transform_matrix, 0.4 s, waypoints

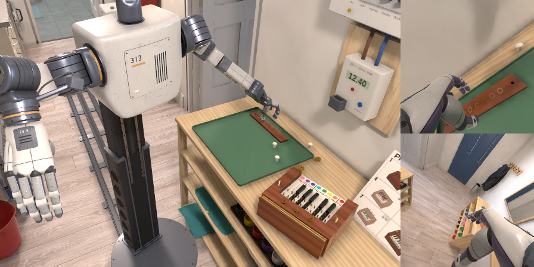R 390 -410 577, 0 0 -100, 94 -34 0, 96, tips 15 -12 123, 21 106 124, 4 106 125, -13 107 122, -28 104 102. L 92 715 63, 0 2 -100, -25 -97 -2, 60, tips 15 -10 124, 23 -84 125, 6 -85 125, -10 -40 66, -22 -39 59. Base. Camera 905 -492 1056, -59 53 -61, 66 75 0
right matrix: 0.340 0.940 -0.001 0.390 0.940 -0.340 0.000 -0.410 0.000 -0.001 -1.000 0.577; gripper: 0.096; thumb: 0.015 -0.012 0.123; index: 0.021 0.106 0.124; middle: 0.004 0.106 0.125; ring: -0.013 0.107 0.122; little: -0.028 0.104 0.102
left matrix: 0.969 -0.247 0.003 0.092 -0.247 -0.969 0.017 0.715 -0.001 -0.018 -1.000 0.063; gripper: 0.060; thumb: 0.015 -0.010 0.124; index: 0.023 -0.084 0.125; middle: 0.006 -0.085 0.125; ring: -0.010 -0.040 0.066; little: -0.022 -0.039 0.059
base: 0.000 0.000 0.000

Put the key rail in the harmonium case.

right matrix: 0.341 0.940 -0.001 0.390 0.940 -0.341 0.000 -0.410 0.000 -0.001 -1.000 0.577
left matrix: 0.967 -0.255 0.004 0.093 -0.255 -0.967 0.018 0.715 -0.001 -0.018 -1.000 0.018; thumb: 0.015 -0.009 0.124; index: 0.023 -0.085 0.125; ring: -0.010 -0.040 0.065; little: -0.021 -0.039 0.059
